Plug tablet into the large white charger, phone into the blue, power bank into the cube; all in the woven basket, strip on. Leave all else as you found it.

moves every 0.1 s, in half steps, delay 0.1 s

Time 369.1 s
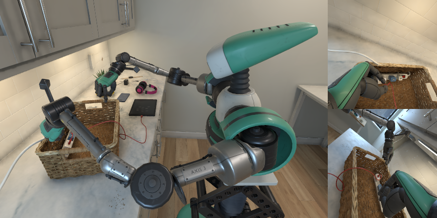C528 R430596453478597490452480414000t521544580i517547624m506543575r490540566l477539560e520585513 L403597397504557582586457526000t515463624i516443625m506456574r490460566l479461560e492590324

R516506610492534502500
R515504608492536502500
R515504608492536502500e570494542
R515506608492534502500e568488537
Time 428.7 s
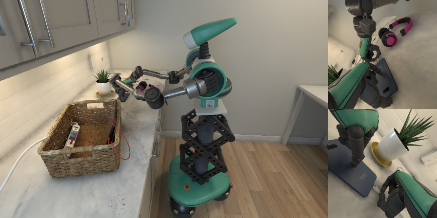C528 R424647597494598520400493505000t518537607i519550608m506545563r489543556l478542551e520625630 L420641558486598511491510401044t515493625i515413625m506456574r490460566l479461560e486604478

hold
L501526502
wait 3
R498502501
R497502499
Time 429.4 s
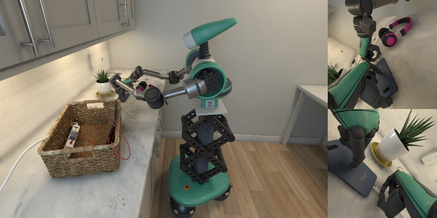C528 R424647596494598520400493505000t518537607i519550608m506545563r489543556l478542551e520625629 L420641558486598511491510401044t516494624i515413625m506456574r490460566l479461560e486604478

R497502499
R497502497
hold
R496502495 L501526502
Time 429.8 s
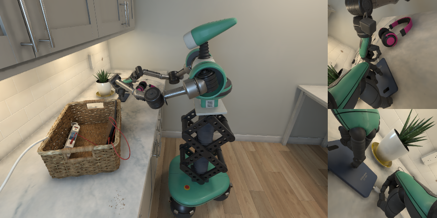C528 R424647596494598520400493505000t518537607i519550608m506545563r489543556l478542551e520625629 L420641558486598511491510401044t516494624i515413626m506456574r490460566l479461560e486604478

R497502493 L502526504i502497500
R498502490 L501526506
R499502487 L501526506i502496500
hold
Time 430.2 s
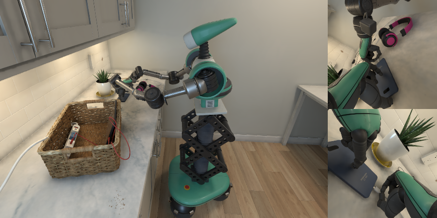C528 R424647596494598521400493506000t518537607i519550608m506545563r489543556l478542551e520625629 L420641558486598511491510401045t516495624i515415625m506456574r490460566l479461560e486604478

R497502488 Lt502497500i502495501
Lt502496500i501495501
hold
Lt500495500i500501500
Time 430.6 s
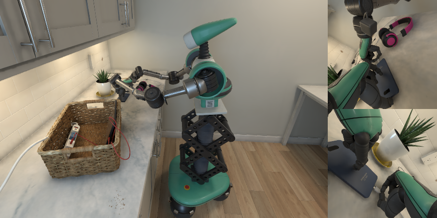C528 R424647595494598521400493506000t517538607i519550608m506545563r489543556l478542551e520625629 L420641559486598511490510401047t517496624i516412626m506456574r490460566l479461560e485604478

R497502493 L501526497t500485500i501515499m500500498r500499498l500500498
R498502496 L499526494t500473498i501527497m500500497r500500497
R499502503 Lt501465496i503535495m500500497l501500497
R499502507 Lt501472497i503528497m500500497r500500497
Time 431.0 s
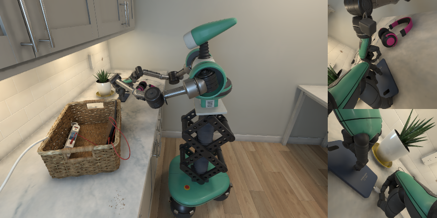C528 R424647595494598520400492505000t517538607i519550608m506545563r489543556l478542551e520625629 L420642558486598511490510401041t515492624i514415625m506456572r490460564l479461558e486604478

R496502511 L500526500t500479497i503519498m500500497r500500497l501499497
R497502512 Lt500487499i502507500m500500497r500500497
Lt500491499i502502500m500500497r500500497l500500498
R497504503 Lt500494500i502499501m500500497r500500497l500500498
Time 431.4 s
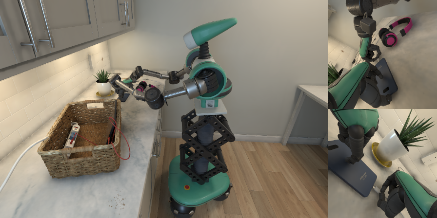C528 R424647596494598520400492505000t517538607i519550608m506545563r489543556l478542551e520625630 L420641557486598512491511401033t516489625i514426624m506456569r490460561l479460555e486605477

R496504500 Lt499495500i501496502m500500497l500500498
Lt500497500i501495502m500499498r500499499l500499499
Lt500497500i501493502m500499500r499498500
Lt500498500m500500502r499499502l500500501
